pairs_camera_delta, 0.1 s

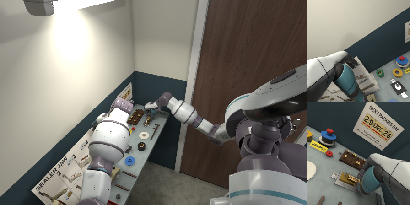R -35 117 1482, -5 78 63, -87 -34 35, 0, tips 21 44 153, 24 73 155, 9 55 79. L -252 166 993, -1 80 60, 94 21 -26, 119, tips 21 13 152, 30 -130 154, 6 -130 154. Base. Camera 1884, 1 -80 -60

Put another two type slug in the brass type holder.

R: position x=+0 y=+0 z=+0 grip=+1 thumb thumb_x=+0 thumb_y=-1 thumb_z=+0 index index_x=+0 index_y=+1 index_z=+0 middle middle_x=+0 middle_y=+0 middle_z=+0 | base forward=+0 left=+0 turn_left=+0.0
